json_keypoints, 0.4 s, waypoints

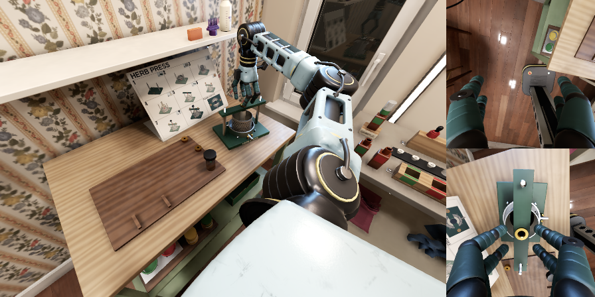R 379 -637 180, 1 0 -100, -91 42 -1, 40, tips 19 -28 130, 19 28 131, -19 28 131, -19 -28 131. L 386 239 246, 0 0 -100, 0 -100 0, 112, tips 19 66 131, 19 -66 131, -19 -66 131, -19 66 131. Base. Head -56 47. Camera 97 -68 549, 38 -57 -73, -83 -56 0
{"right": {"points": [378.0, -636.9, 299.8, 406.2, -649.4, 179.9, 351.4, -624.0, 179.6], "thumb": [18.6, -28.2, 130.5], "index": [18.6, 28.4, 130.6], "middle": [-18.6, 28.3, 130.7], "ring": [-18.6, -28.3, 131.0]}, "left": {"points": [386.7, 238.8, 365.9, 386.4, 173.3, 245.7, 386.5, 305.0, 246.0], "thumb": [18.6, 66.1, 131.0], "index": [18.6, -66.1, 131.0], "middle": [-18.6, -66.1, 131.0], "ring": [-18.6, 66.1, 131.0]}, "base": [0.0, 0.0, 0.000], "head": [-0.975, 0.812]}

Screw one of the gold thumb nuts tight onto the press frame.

{"right": {"points": [430.8, -572.9, 323.0, 455.3, -576.9, 203.1, 407.3, -568.2, 202.9], "thumb": [18.6, -22.6, 130.5], "index": [18.6, 23.0, 130.6], "middle": [-18.6, 22.0, 130.3], "ring": [-18.6, -21.2, 130.5]}, "left": {"points": [386.9, 239.0, 365.8, 386.8, 173.2, 245.8, 386.8, 304.9, 245.9]}, "base": [-0.2, 0.2, 0.000]}
